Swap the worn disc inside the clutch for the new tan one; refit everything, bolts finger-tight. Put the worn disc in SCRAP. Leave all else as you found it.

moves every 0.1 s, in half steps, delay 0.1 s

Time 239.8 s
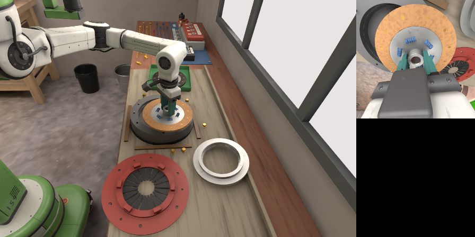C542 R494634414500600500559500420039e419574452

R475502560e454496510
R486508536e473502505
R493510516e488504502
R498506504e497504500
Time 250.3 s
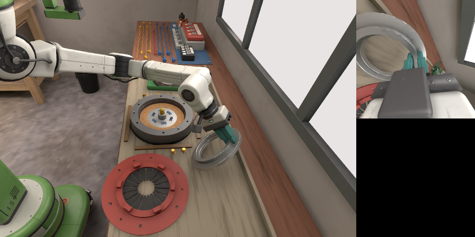C542 R552627367569565470560424473014e443599431

R448460523483500464500e399554520
R447466524484500466500e397554511
R448470523484500466500e400548503
R454466520487500472500
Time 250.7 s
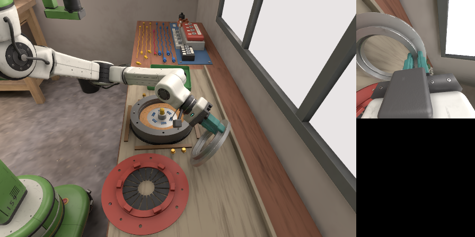C542 R541621372583541463538409483014e421610434

R465458514489500478500
R480442507494500487500
R490430501
R497420500
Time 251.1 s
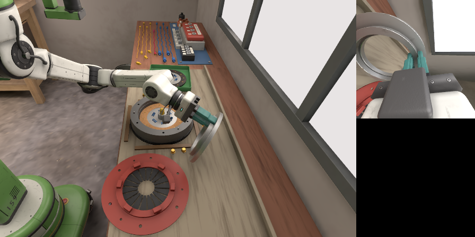C542 R536612374587532462530405487014e414612435

R500420500e519472516
R499422498e520470517
R498432501e517472514
R497444500e513478512
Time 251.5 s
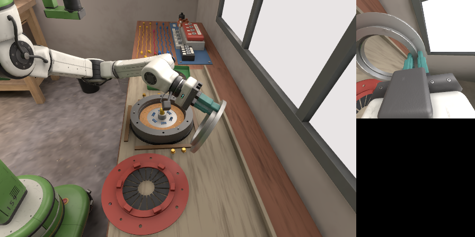C542 R536597374587532462530405487014e419606438

R498458501e508484509
Re504494505
hold
R497490500
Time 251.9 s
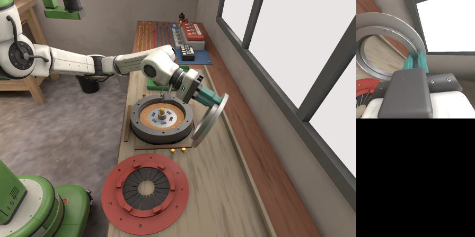C542 R537595374587532462529405487014e420604439

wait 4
R496490501
hold
hold
hold
R491490508499504498500
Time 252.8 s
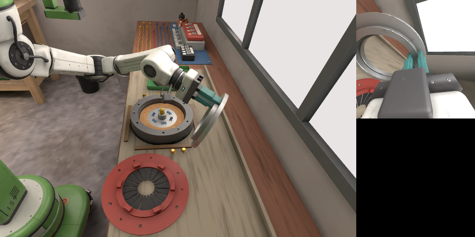C542 R536594374587532461529405487014e420604439

R484490516499506498500
R475490532502510499500e462478524
R464490544502514499500e448476525
R451490560499520498500e433486520
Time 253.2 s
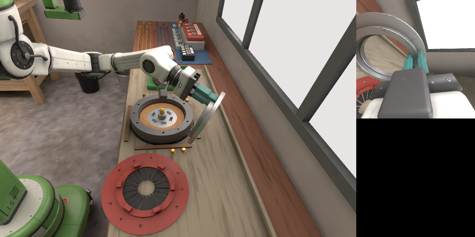C542 R532594379583532455528405485014e413601442

R444490570499524498500e430508504
R442490575499528498500e440526491
R441490570499532496500e457528486
R439490570497532497500e467522489
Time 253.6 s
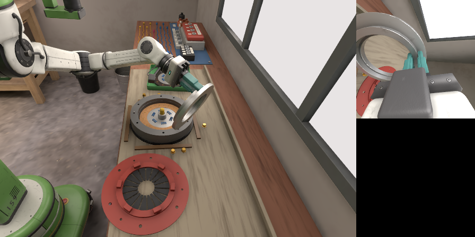C542 R520594393572533438525405479014e402604442

R438488573497532497500e475510495
R437490574497532497500e481496503
R435490575497532497500e486488509
R434490577497530500500e490480513
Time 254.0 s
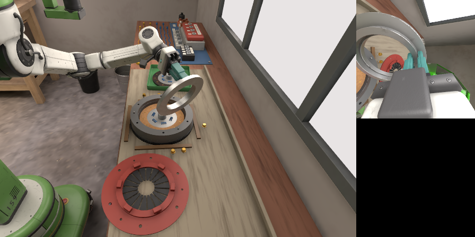C542 R508594409555532423518405474014e398604442

R434490577497530500500e497472515
R435490575499532498500e501468517
R434490574499532498500e510466518
R439494567497530500500e511466517
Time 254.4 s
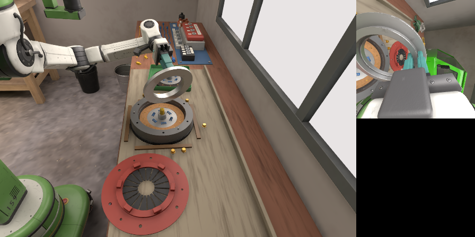C542 R494595424536532413512405470014e399597446

R448502557497526500500e513472512
R467520536497516500500e508490504
R483536517e503510495
R491544505e501522489
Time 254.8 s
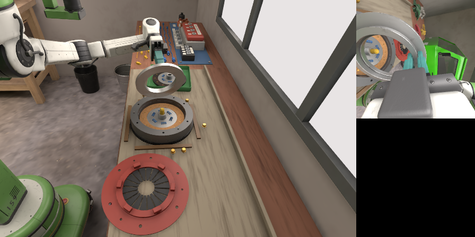C542 R487600433526532409508405469014e401595447

R494542502e501522489
R496530501e500512494
R498516501e502506496
R498502501e502502499
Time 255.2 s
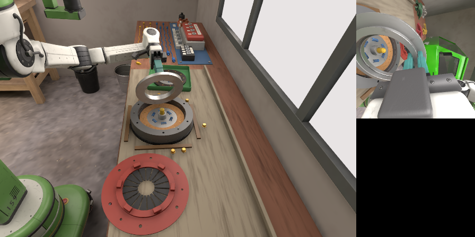C542 R487609433525531409509405470014e401599445

Re500498500
hold
hold
R498492501499500498500
hold
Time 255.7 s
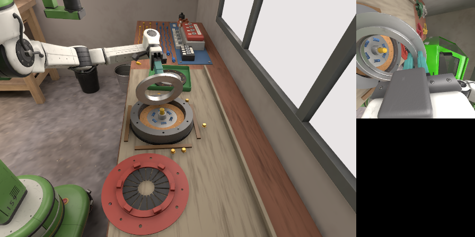C542 R487609433525532409509405470014e401599445

hold
R498494501497500500500
R497500500
R499504493503500500500
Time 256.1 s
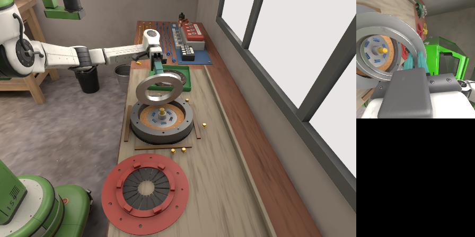C542 R487610433525531408508405470014e401599445

R503504485510500502500
R508504469519500505500e490490506
R511510457528500508500e486484509
R513516450533502509500e492482509
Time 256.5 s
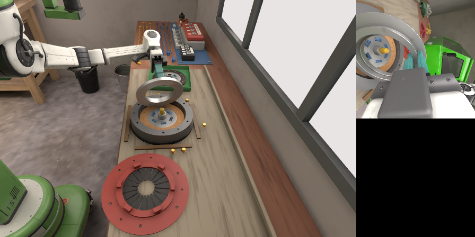C542 R489613428525542412511409460014e399598445

R511518451533502509500e498480510
R511524451533500509500e501478510
R511526454533500509500e505476512
R511530457535502510500e513474512
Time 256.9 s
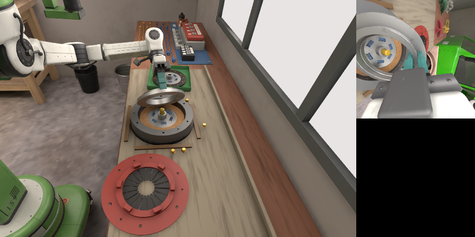C542 R491619418521564426517423438014e399594447

R511532460535500510500e520474512
R509536461533500509500e525472511
R509538464533502509500e533472509
R507540471532502510500e538470507
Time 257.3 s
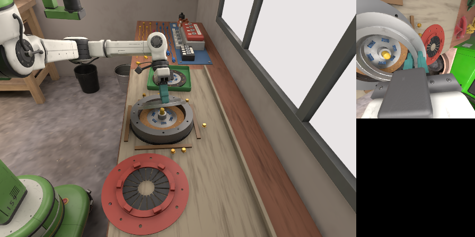C542 R494627409516583446522444420014e404588450

R505542481532502510500e541472505
R500546494533500509500e538472505
R497548505533500509500e538476502
R496548508532500510500e537480500
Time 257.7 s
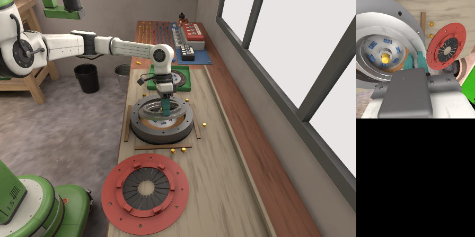C542 R495638406509595469525468409014e412582451

R498546504531502508500e546482495
R500540497526502507500e545486494
R502530496521502506500
R500518497514502504500
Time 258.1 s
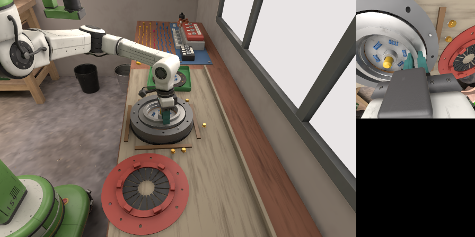C542 R495650406502600493527493404014e422580449

R499512498507502502500
R499508498504502502500
R500506497503500500500
hold
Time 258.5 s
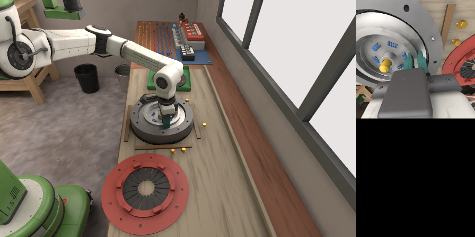C542 R495653406500600499527499404014e425580448

hold
R500494500
hold
hold
hold
R500492500
hold
hold
hold
R500492500499500498511
R500500500500500500500
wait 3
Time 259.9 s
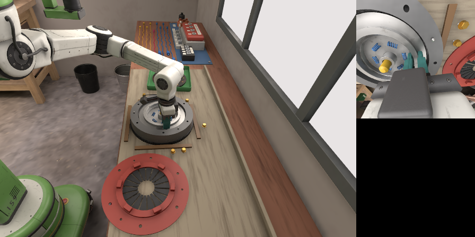C542 R495653406500600499527499404021e425580448

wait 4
R499498498
hold
R500500500
R500500500
hold
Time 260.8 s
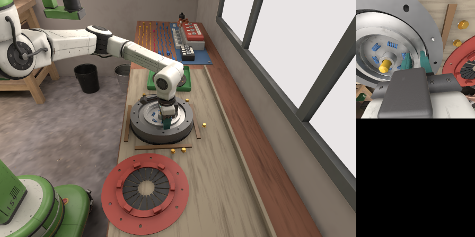C542 R495653406500600499527499404025e425580448

hold
R500498500
R502490499
R500476497
R499454498
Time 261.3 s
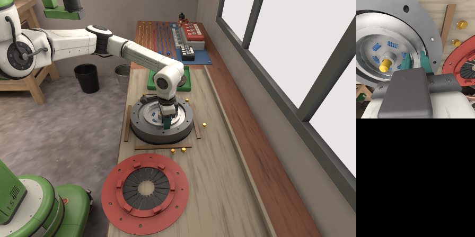C542 R495651405500600499527499404025e425579449

R497438497
R492442472
R483460446500502500500e521476498
R474478417500508500500
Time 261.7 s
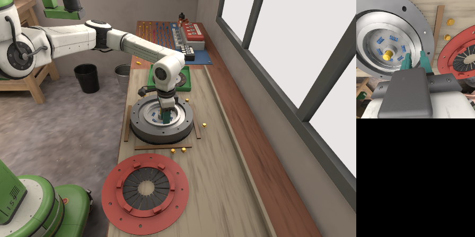C542 R492639398500600499526499403025e427574449

R469492401500512500500
R468500391500522500500
R468500391500528500500
R467498392500532500500e570506462
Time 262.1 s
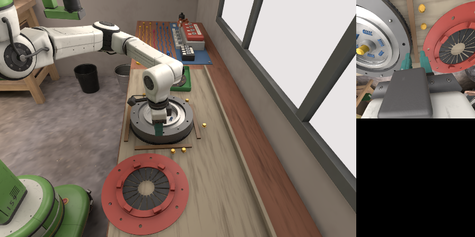C542 R487639378501600500512499401025e437575445

R467498392500532500500e575502458
R467498389500532500500
R467500389500532500500
R468500391500532500500
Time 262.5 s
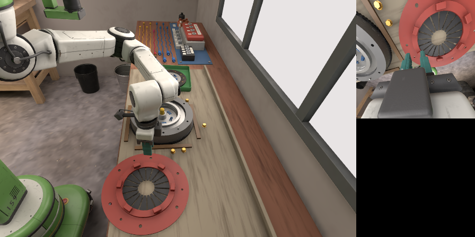C542 R480639355501600500489500401025e454577434

R467500392498532501500
R468498391498532501500e580508412
R467500392500532500500
R472512401500532500500
